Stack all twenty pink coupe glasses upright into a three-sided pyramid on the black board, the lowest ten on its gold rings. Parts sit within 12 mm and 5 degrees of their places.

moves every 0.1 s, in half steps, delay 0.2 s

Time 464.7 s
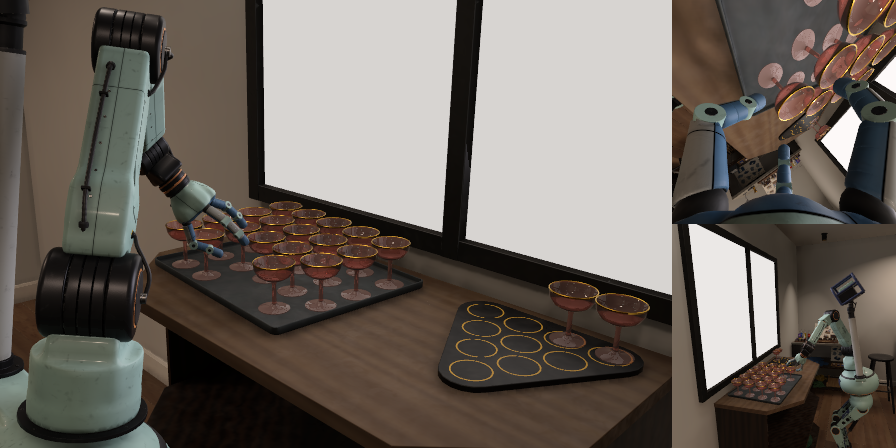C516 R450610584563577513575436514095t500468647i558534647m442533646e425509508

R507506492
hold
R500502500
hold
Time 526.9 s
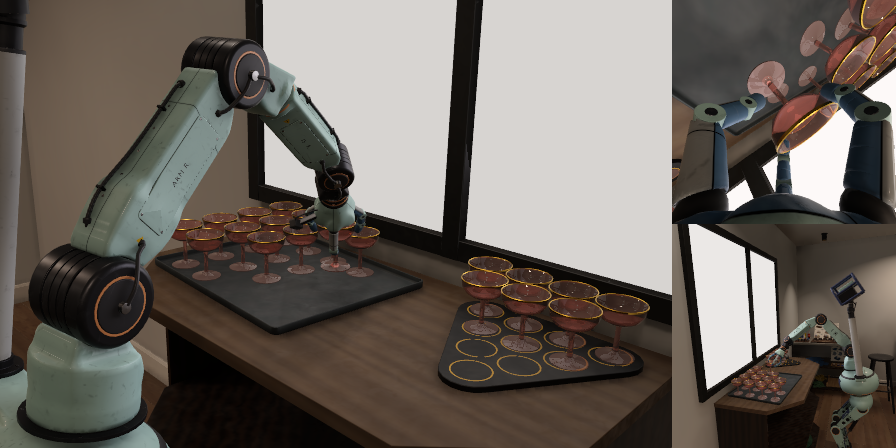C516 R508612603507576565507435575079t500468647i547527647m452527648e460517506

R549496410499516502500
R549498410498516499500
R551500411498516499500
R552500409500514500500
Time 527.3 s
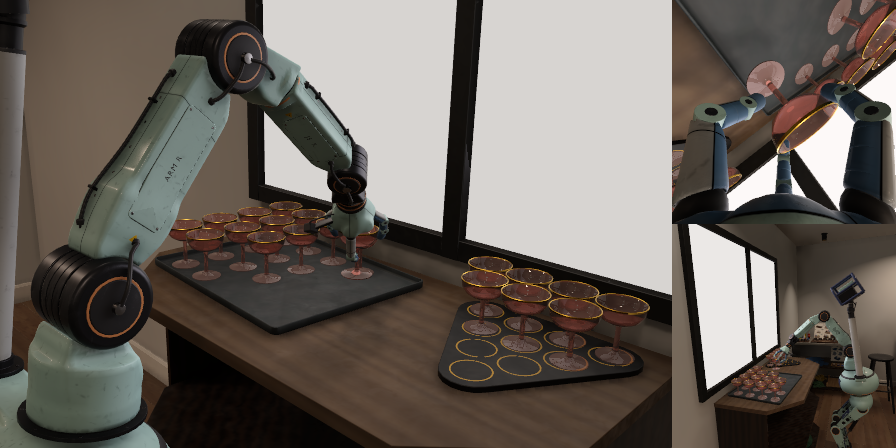C516 R518611586513576564515435574079t500468647i547527647m452527648e460512497

R549502410500514500500
R549502410498516499500
R549500410498516499500
R549500410498514499500
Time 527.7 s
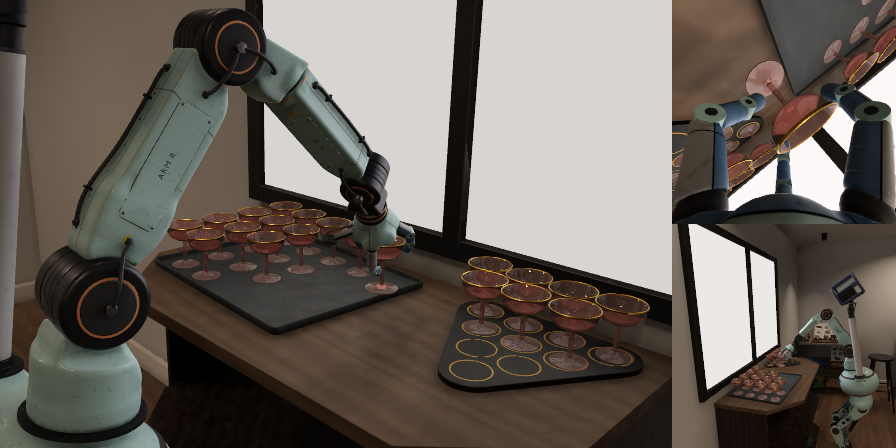C516 R531611563521576562525435572079t500468647i547527647m452527648e461509489

R551504411500514500500
R553504413500514500500
R556506414498514499500
R557508419498514499500
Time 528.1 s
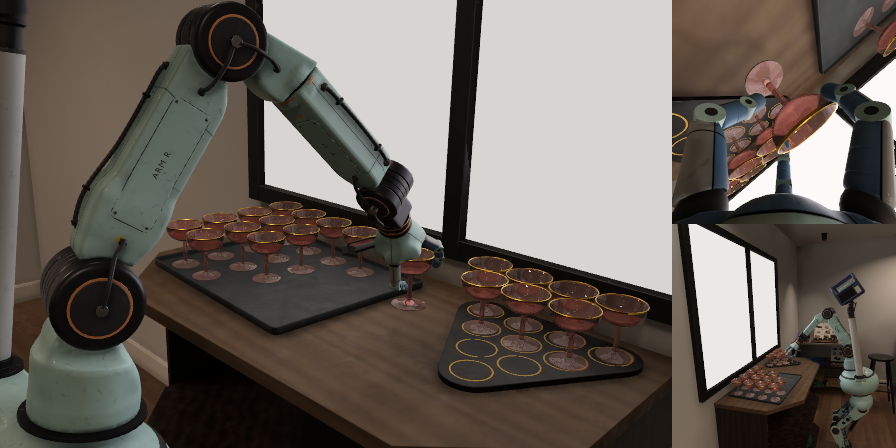C516 R541612546527576559531435569079t500468647i547527647m452527648e463508483

R563512429500516500500
R566516440500514500500
R560518459498512499500
R552518478498510499500
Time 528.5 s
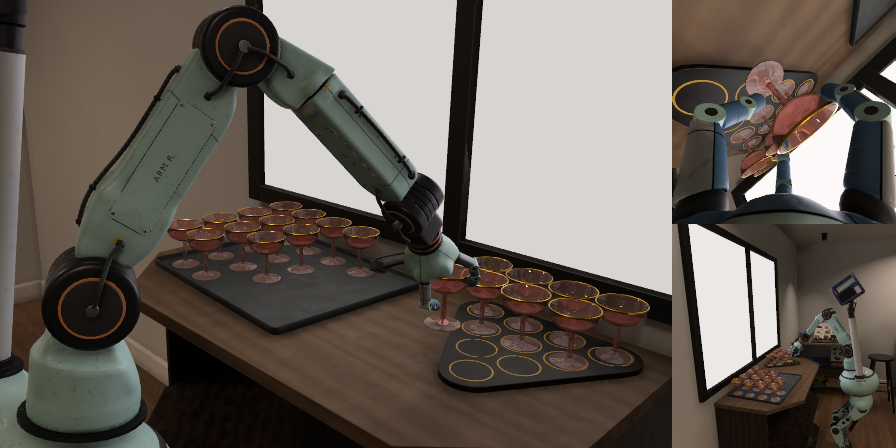C516 R555614530532576556538435566079t500468647i547527647m452527648e470511479

R539514495501506498500
R524510505
R513506506
R505502506
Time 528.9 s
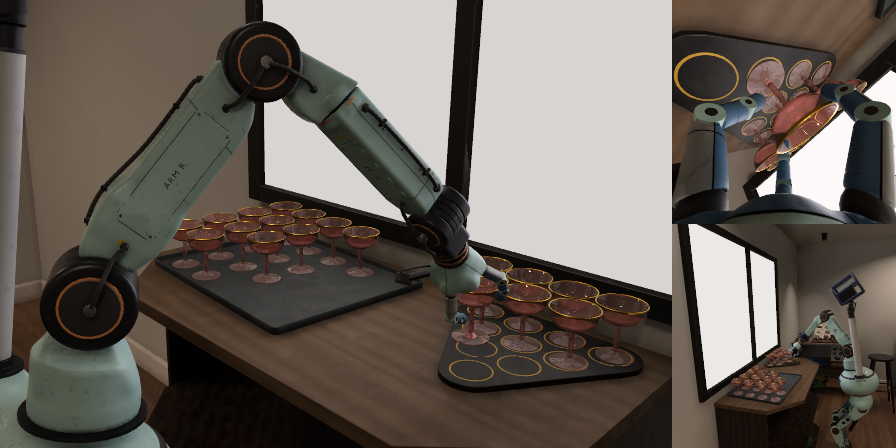C516 R564618528535576554541435564079t500468647i547527647m452527648e476515479

hold
hold
hold
R501504502
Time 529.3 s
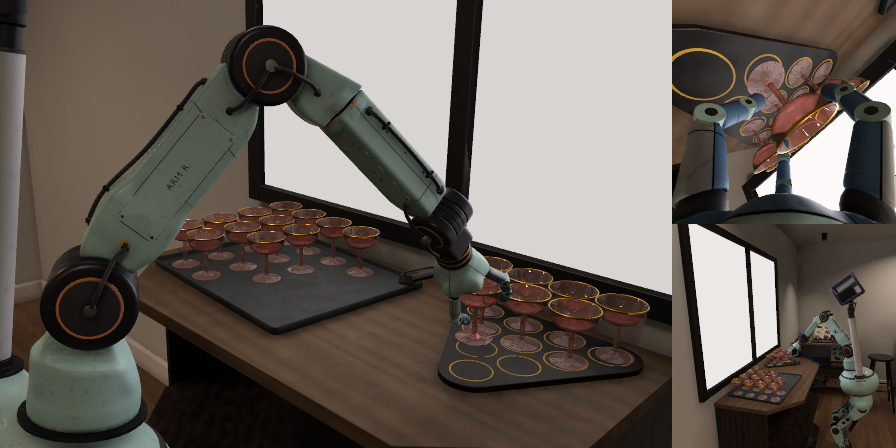C516 R564618528536576554541435564079t500468647i547527647m452527648e476515480

R503510505
R506516508
R505520510
R506522508
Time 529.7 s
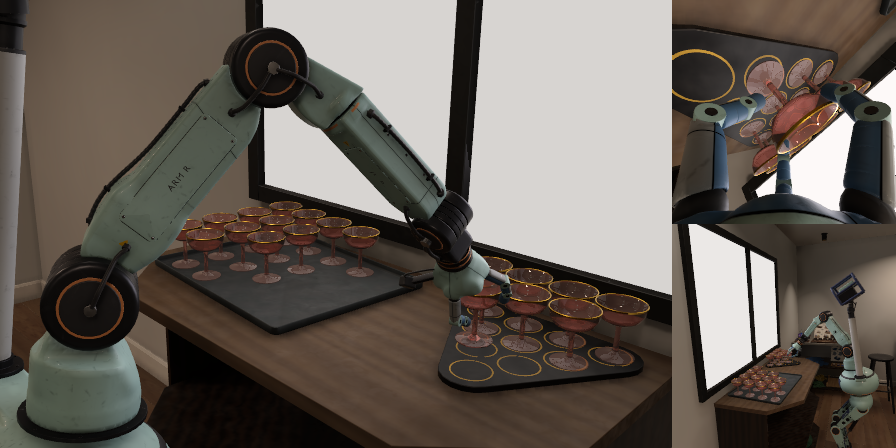C516 R565620529536576554541435564079t500468647i547527647m452527648e478517481

R505518506
R503512503
R501506502
R500502500
